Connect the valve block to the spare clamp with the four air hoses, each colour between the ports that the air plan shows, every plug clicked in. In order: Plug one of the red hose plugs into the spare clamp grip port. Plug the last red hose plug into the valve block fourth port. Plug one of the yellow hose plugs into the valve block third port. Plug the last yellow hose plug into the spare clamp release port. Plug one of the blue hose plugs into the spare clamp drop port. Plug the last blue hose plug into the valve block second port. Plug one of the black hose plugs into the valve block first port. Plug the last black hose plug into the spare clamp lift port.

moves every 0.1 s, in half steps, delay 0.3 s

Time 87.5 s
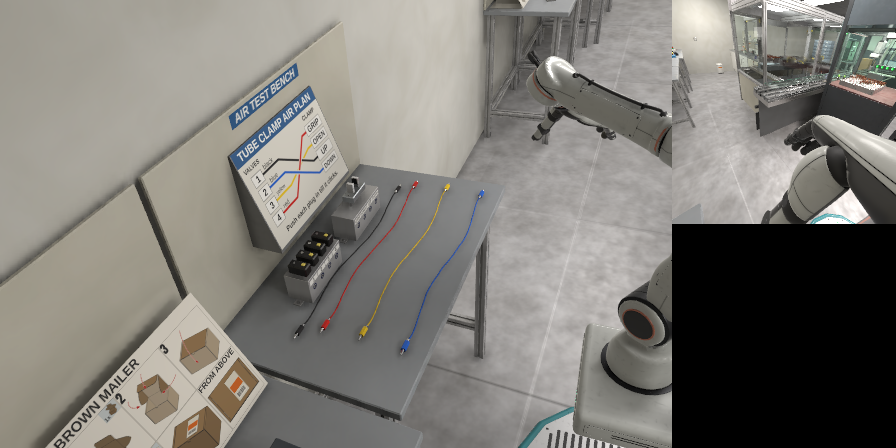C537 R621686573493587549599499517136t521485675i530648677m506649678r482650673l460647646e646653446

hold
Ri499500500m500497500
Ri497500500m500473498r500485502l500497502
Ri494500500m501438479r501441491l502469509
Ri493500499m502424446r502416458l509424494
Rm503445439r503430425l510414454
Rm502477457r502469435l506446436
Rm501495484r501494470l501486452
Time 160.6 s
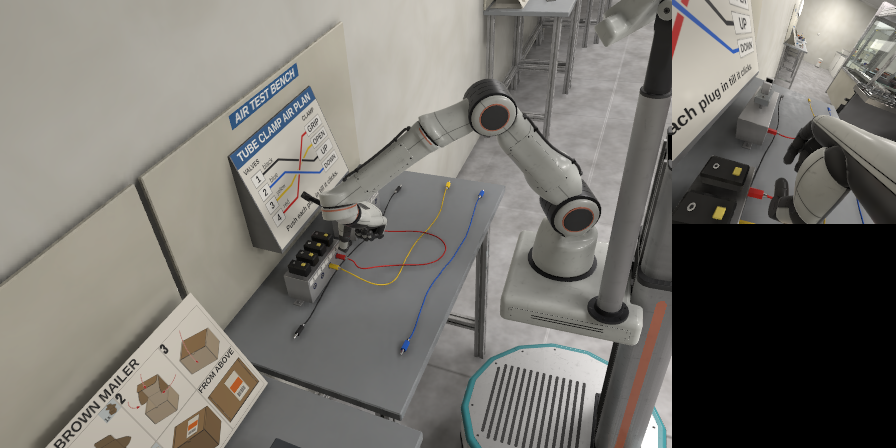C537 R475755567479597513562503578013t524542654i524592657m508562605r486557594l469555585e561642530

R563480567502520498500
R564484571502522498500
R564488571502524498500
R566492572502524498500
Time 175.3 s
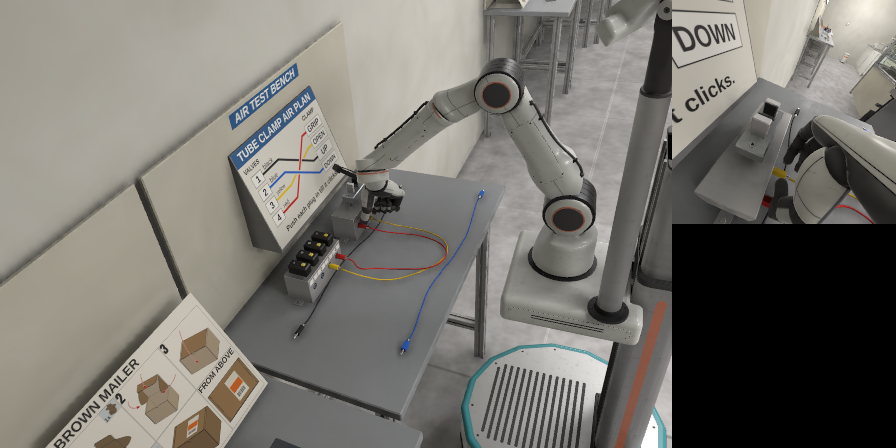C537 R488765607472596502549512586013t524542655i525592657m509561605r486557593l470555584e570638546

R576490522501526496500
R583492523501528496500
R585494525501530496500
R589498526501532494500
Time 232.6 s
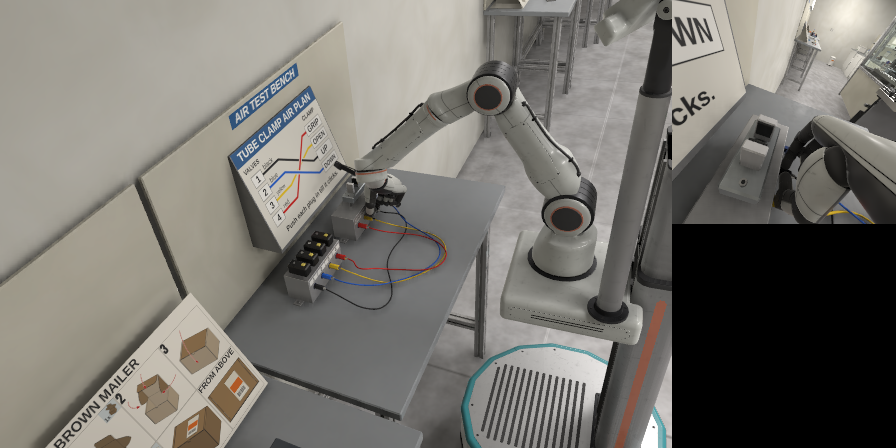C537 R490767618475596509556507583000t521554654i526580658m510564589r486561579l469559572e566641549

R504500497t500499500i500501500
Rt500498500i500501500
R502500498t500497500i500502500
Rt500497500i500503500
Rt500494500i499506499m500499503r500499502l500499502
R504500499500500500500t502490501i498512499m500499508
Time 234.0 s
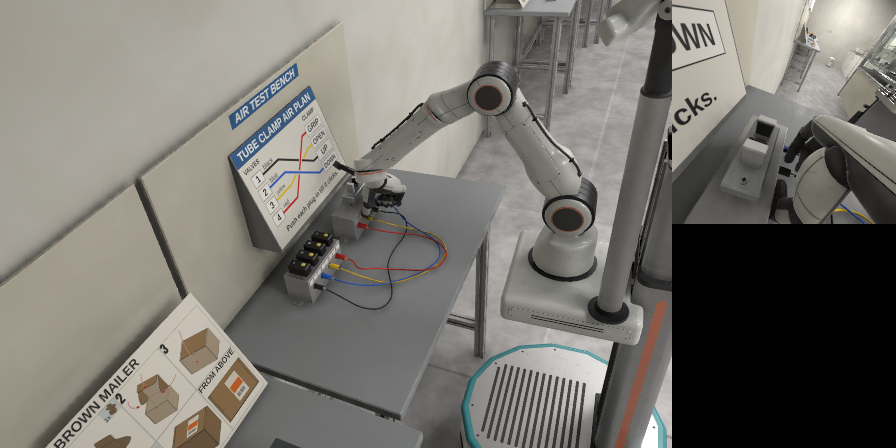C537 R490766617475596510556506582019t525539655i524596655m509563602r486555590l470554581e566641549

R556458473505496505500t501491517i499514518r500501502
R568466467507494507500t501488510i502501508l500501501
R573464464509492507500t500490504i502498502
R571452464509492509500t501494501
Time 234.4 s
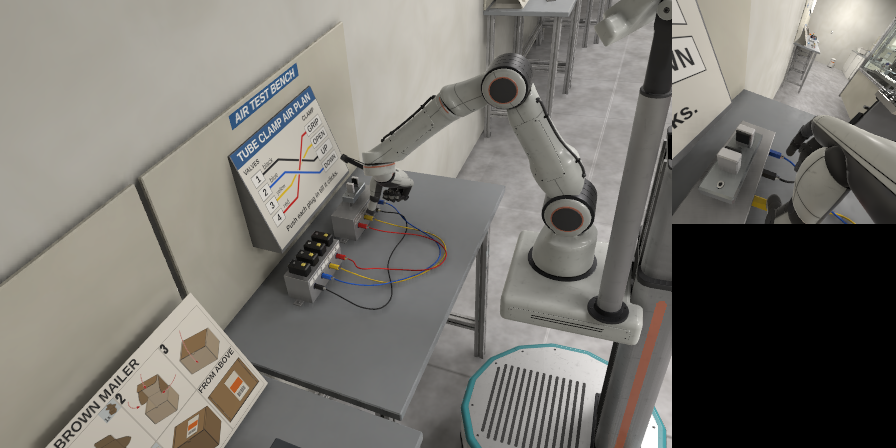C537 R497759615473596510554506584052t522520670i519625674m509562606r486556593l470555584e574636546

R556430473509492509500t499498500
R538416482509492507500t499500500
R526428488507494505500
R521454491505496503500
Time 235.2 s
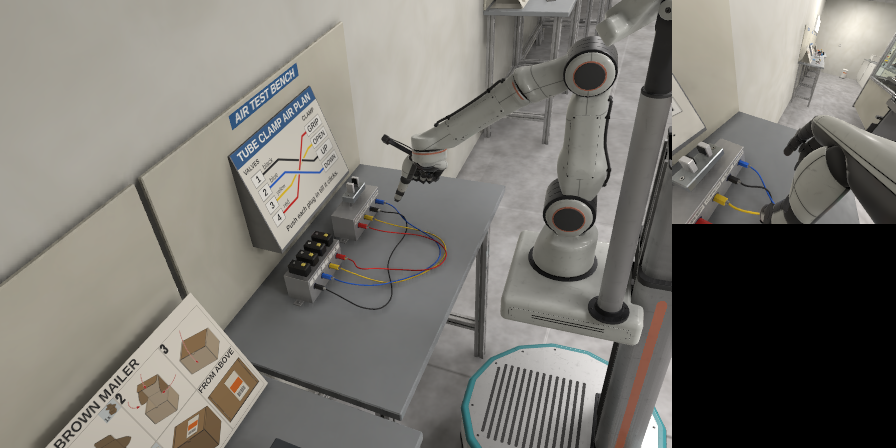C537 R517736605462590519545500589062t522509677i521624678m509562606r486557594l470555584e611626530

hold
hold
hold
hold
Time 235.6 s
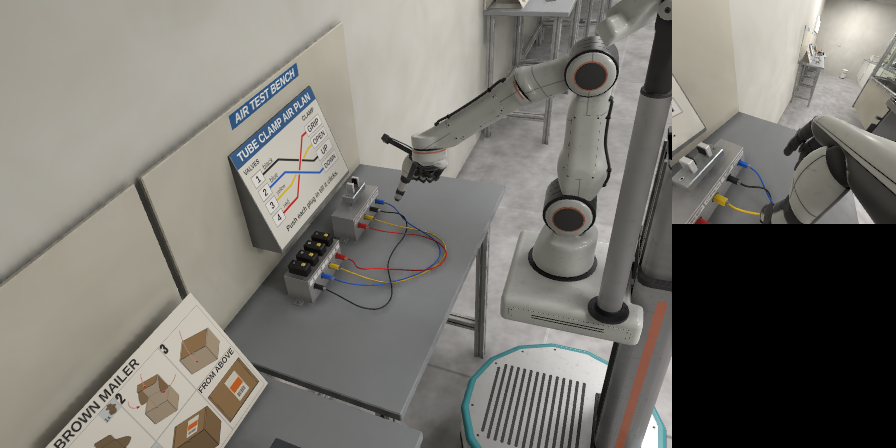C537 R517736605462591519545500589062t522509677i521624678m509562606r486557594l470555584e612626530

hold
hold
hold
hold
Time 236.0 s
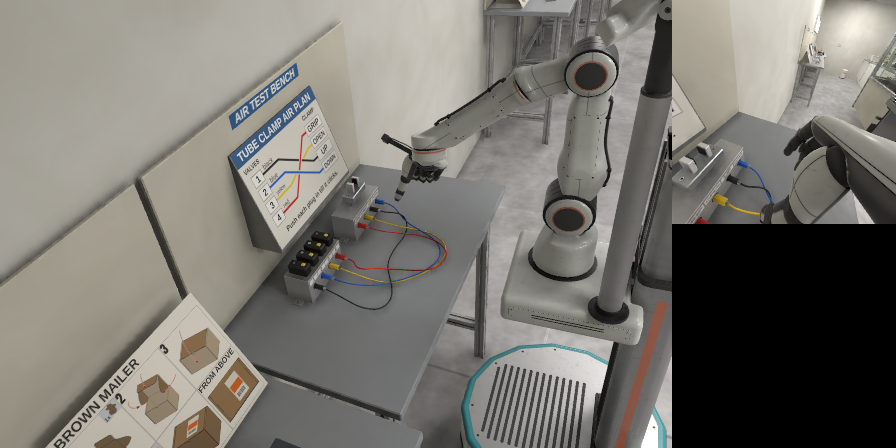C537 R517736605462591519545500589062t522509677i521624678m509562606r486557594l470555584e612626530

hold
hold
hold
hold
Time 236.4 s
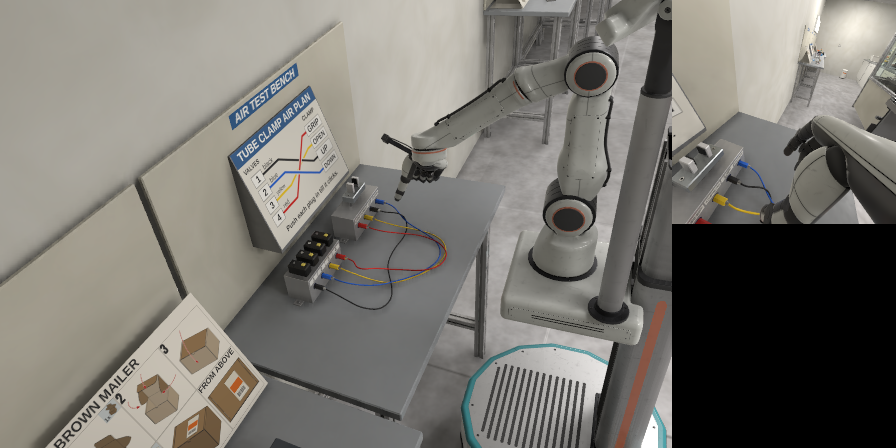C537 R517736605462591519545500589062t522509677i521624678m509562606r486557594l470555584e612626530

done
